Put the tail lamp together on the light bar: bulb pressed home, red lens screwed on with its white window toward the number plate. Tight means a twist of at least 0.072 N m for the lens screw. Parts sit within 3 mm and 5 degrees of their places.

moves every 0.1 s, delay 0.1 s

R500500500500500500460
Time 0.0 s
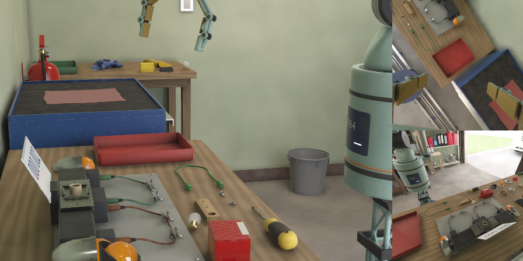C513 R483534658477597493415484550176e571356653

R501502496501498500460
R501504490502493501460
R503508479504486502460
R505511468507479503460
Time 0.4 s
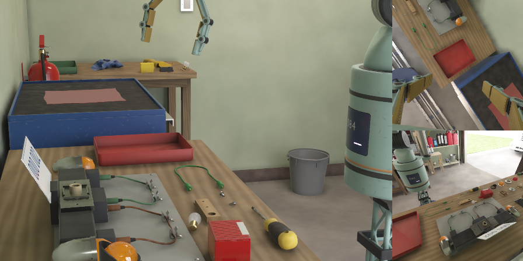C513 R484535654477597494411481541140e570356651

R507515456509473504460
R507518448510468505460
R508520445510465505460
R508520443509463505460
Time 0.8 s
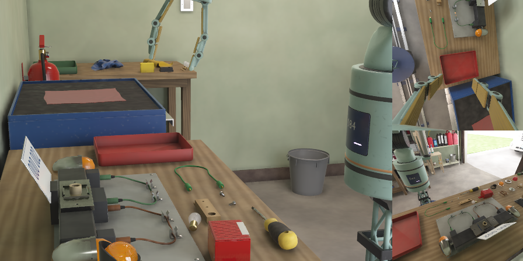C513 R487543633472596497404472495083e566358639

R509520442508463505460
R509520442508464506462
R508518439508465506500
R508517435508465507500
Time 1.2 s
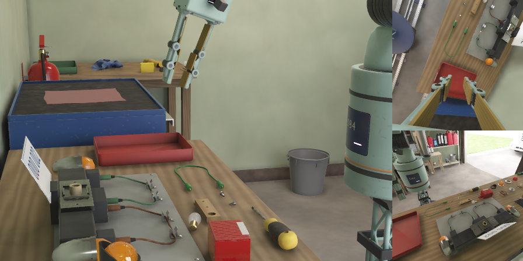C513 R490552611466594494424469443030e560362625

R509518436507464507500
R508519440505465507500
R508520440504465508500
R508521441504465508500
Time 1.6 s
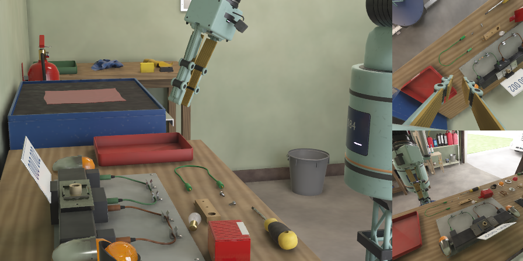C513 R493560585461591487465472410030e554369608

R509521442503466509500
R509520443502467509500
R509521443502468510500
R508521443502468510500
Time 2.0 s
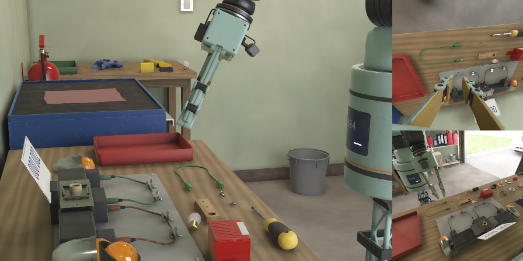C513 R497569561459587475514479403030e548378592

R508521443501469511500
R508521444499470511500
R508521443498471512500
R508521444498471512500
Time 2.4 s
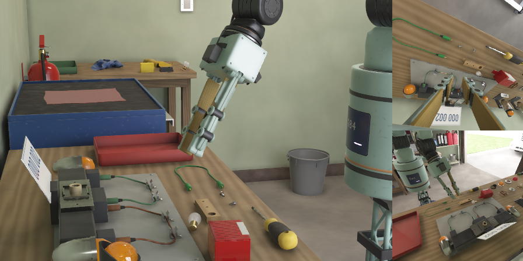C513 R500578537459582460556488418030e542391576

R508519448498474512500
R507516455497478511500
R505512465497483509500
R503509477497488506500
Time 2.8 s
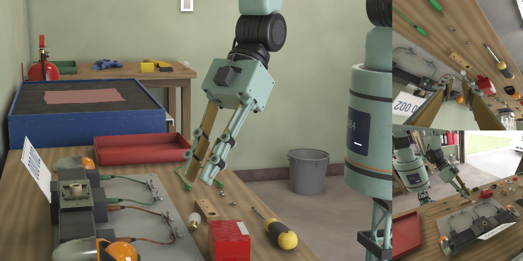C513 R503585517462575447581499441030e538403564

R501504488498493503500
hold
hold
hold
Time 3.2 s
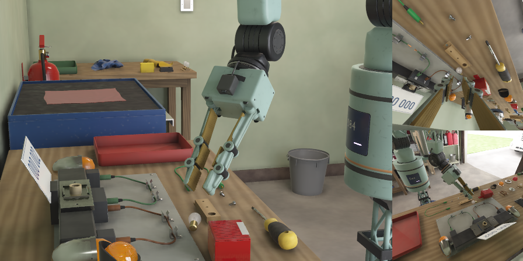C513 R504586514463574443584501446030e536405563

hold
hold
hold
R499504499
R499508497
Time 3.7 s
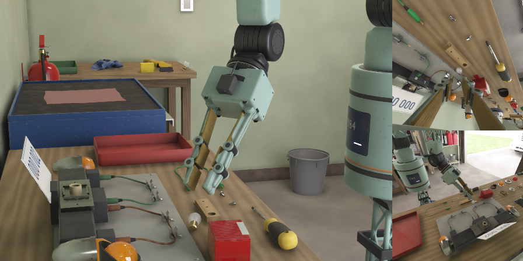C513 R503586514463573443584500446030e535406563

R497514494499501500500
R497518493
R496520492
R496519492
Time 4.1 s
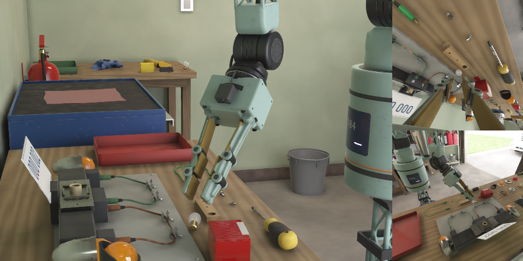C513 R502592512463573443584500445030e532414559

R496515494
R498512496
R498506497
R499503498
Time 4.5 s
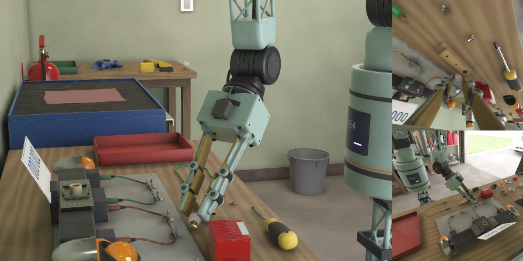C513 R501598509463573443584500445030e530419556

hold
hold
hold
R500500500500501500470
hold
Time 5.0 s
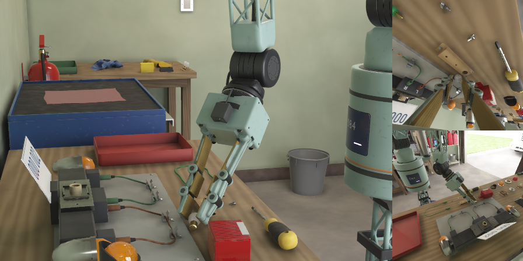C513 R501599509462573443583500445030e530419556

R500500500500500500500
hold
hold
hold
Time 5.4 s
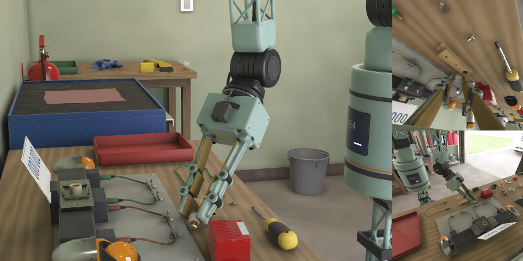C513 R501599509462573443583500445030e530419556

hold
hold
hold
hold
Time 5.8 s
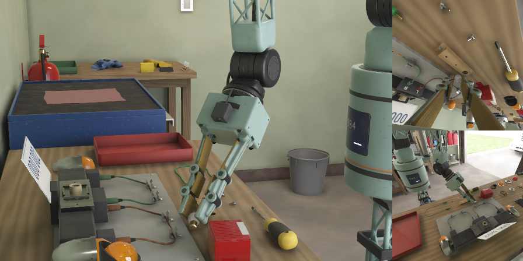C513 R501599509462573443583500445024e530419556

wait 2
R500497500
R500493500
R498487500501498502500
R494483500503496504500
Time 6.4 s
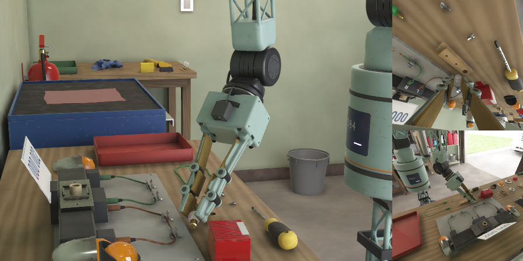C513 R501597509462573443583500445023e531416557

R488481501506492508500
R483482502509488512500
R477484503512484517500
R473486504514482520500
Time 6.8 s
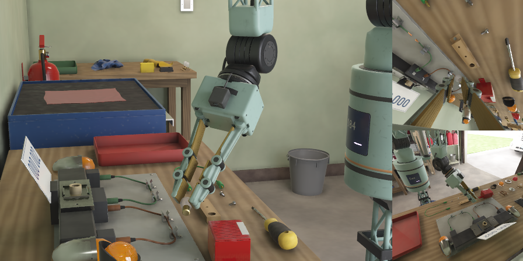C513 R495589510460573444589517458025e534409561

R470487503516481522500
R469487503517480522500
R470487503517480521500
R470487503517481520500
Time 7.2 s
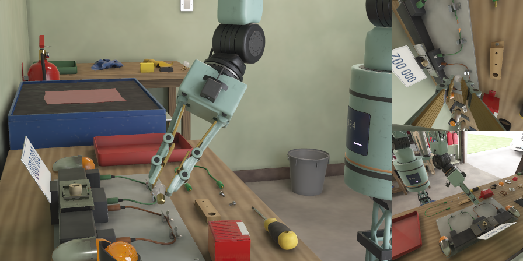C513 R482584511454572448586550494023e534405565

R471487503518481520500
R470487503519481520500
R470487504519480519500
R470487503519480518500
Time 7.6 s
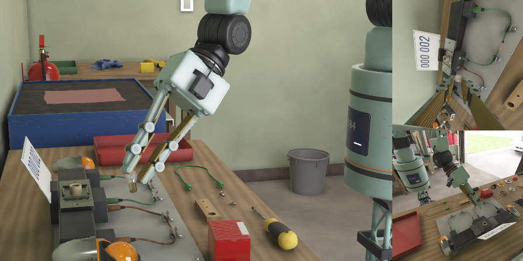C513 R470578513449572453565568533023e535402569

R471487504519481518500
R470488503519481518500
R471491502519480517500
R473495501520480515500
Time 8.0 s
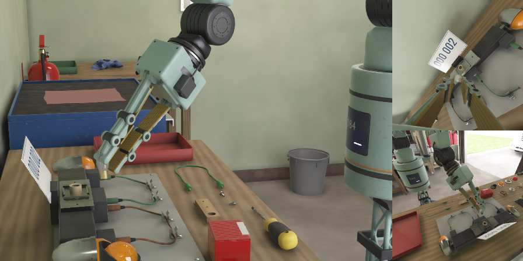C513 R457573514444571457533566567023e534401572

R478499499518482514500
R483504498516485511500
R490507498512489508500
R495507498508493505500
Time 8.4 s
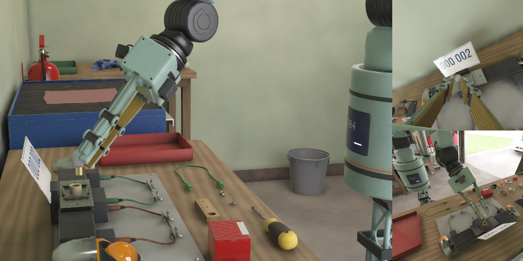C513 R448574514443572461503549587023e532403571

R498504499
R499501500501499501500
R500500500
hold
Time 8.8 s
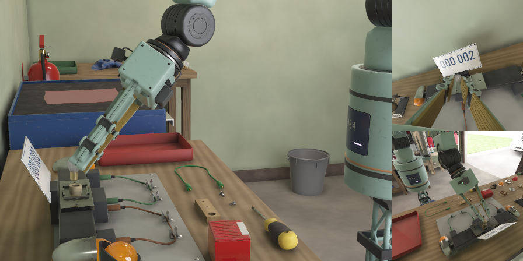C513 R447575513442572462497545589023e532404570

hold
hold
hold
R500502500500501499500
R500504500500501498500
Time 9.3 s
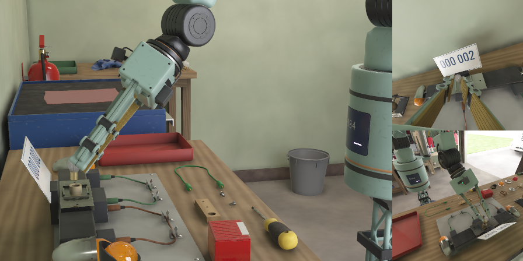C513 R447575513442572462497545589023e532404570

R500506499500501497500
R500508500500502497500
R500508500500501498500
R500507500
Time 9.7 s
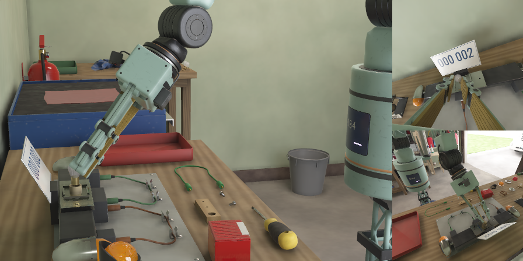C513 R447578513444574463501545589023e531406569

R500507500
R500508500
R500509500
R500508500
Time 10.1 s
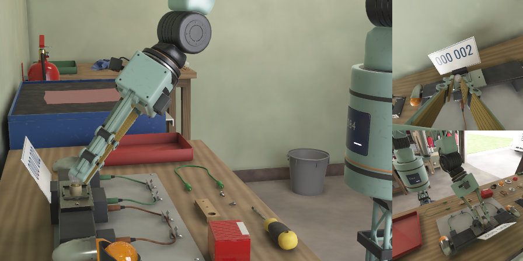C513 R447581513444574463501545589023e529408568

R500508499
R499511499
R499513499500500498500
R499515499
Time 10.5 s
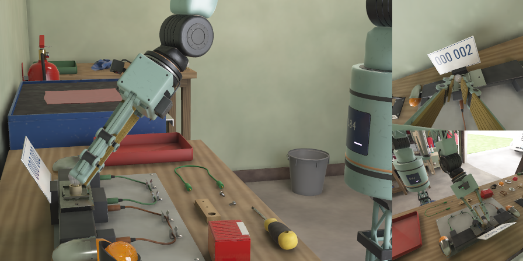C513 R447582513443573463500545589023e529409568

R499516499
hold
R499514499
R500510499
